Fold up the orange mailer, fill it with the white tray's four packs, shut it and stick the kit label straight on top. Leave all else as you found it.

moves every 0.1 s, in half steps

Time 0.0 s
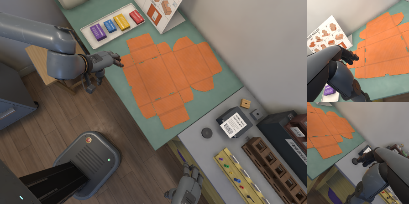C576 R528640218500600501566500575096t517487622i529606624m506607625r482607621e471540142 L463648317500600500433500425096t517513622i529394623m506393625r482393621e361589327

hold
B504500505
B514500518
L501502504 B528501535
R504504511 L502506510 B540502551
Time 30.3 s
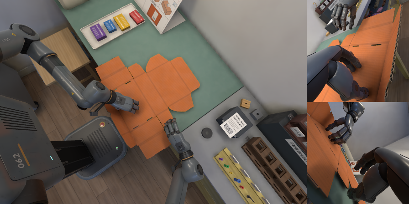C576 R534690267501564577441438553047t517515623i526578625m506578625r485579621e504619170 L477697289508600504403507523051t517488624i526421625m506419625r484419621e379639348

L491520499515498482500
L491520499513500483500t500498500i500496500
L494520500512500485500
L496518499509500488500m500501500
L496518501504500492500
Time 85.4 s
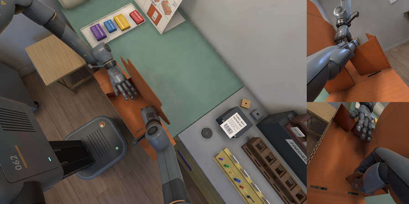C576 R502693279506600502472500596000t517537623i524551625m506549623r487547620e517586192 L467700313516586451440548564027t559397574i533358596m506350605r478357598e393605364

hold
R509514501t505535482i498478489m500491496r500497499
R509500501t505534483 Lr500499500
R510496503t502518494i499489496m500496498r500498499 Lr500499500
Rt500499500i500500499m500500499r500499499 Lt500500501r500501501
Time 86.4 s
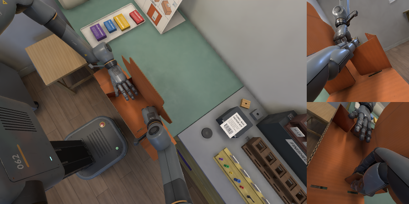C576 R503692279505600501472500596004t517533624i524554625m506553623r487550620e517585191 L468700313516586452440548565028t561398574i533358596m506350605r478356597e393604364

Rt500488500i501513500m500514501r499516501 Lt498500500
Rt500489499r499516501 Lt496498501i500499500
Rt501492499r499512500
Rt500499500i500502500m500502500r499508500
Rt500503500m500501500
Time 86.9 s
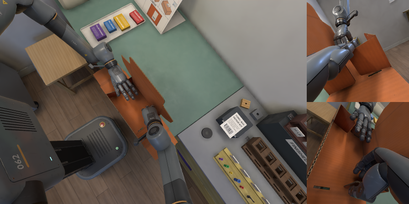C576 R503692279506600501472500596031t517519623i525567625m506566624r485569620e517585191 L468700313516586452440547565027t556396574i533357596m506350605r478356597e393604364

Rt500506501r500501500 Lr500501501
Rt501507500i500497500m500499500r500495500 Lt502501500
R498504501501500502500t501514497i499492498m500496499r501492500
R488506491503498503500t502519495i499489497m500494498 Lt503502500
R475508477509496507500t500499500i500503500m500502500r500502500
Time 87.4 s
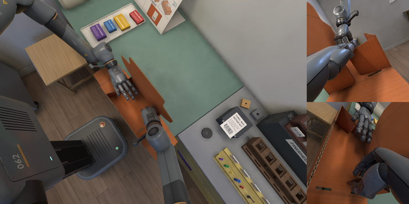C576 R502692278505600503472499596012t517534621i525560623m506563623r486563621e517586189 L468700314516586452440547565026t555396574i533357596m506350605r478356597e393604364

R462508465516496509500t500492502i500505501m500502501r500502500 Lt503502500
R462506460521494511500i500501502m500498502r500496500
R475502460524494513500i500498501m500496501r500496500 Lt506502500
R488502460526494512500i500496500m500495500r500496500 Lt508502500
R504502458527492511500i499495500m500494500r500496500 L491530503496500508500t509503501
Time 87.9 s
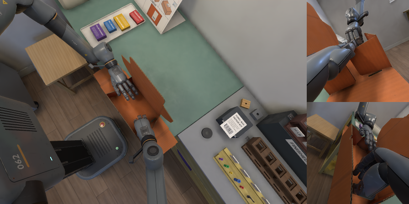C576 R493692268494597523468477592019t517526623i525561625m506561625r486561621e504604162 L468700314516586452440547565026t554396574i533357596m506350605r478356597e393604364

R520502455529492515500i500495500m500494500r500496500 Lt507502501r500499500
R536502453531492514500i500495500m500494500r500495500 Lt505502501
R542502453531492516500i499494500m500494500r500495500 Lt506503500
R542504453531492516500i499495500r500495500 Lt506503500r500501501
R544504456531494516500t500511498i500495498m500497498r500496500 Lt506503500r500502502
